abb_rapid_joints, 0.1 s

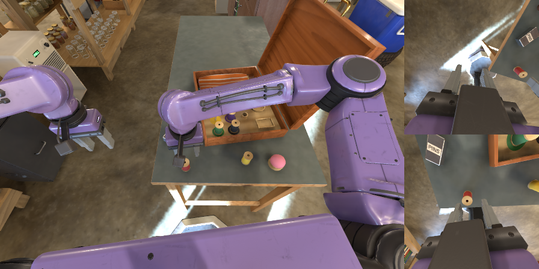R joints 103 21 82 115 -50 -99 122, 361 9 104, 0 -1 -100, 1 -100 1, 46. L joints 156 61 33 128 -38 -93 79, 389 256 162, 0 0 -100, 2 -100 0, 46. Torso joints 681. Base. Camera 119 -8 583, 53 -7 -84, -12 -99 0
T_ROB_R: MoveAbsJ [102.7,21.0,82.0,114.8,-50.3,-99.1,121.9], vmax, fine, tool0;
T_ROB_R: g_MoveTo 46.4;
T_ROB_L: MoveAbsJ [155.7,60.5,32.9,128.3,-37.6,-93.0,79.0], vmax, fine, tool0;
T_ROB_L: g_MoveTo 46.0;
Set_torso [680.9];
Set_base [0.0,0.0,0.0];

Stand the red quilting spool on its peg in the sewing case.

T_ROB_R: MoveAbsJ [98.7,18.3,80.3,114.4,-56.2,-96.3,123.3], vmax, fine, tool0;
T_ROB_L: MoveAbsJ [155.5,60.5,32.9,128.3,-37.9,-92.8,79.0], vmax, fine, tool0;
Set_torso [682.5];
Set_base [0.2,0.0,0.0];
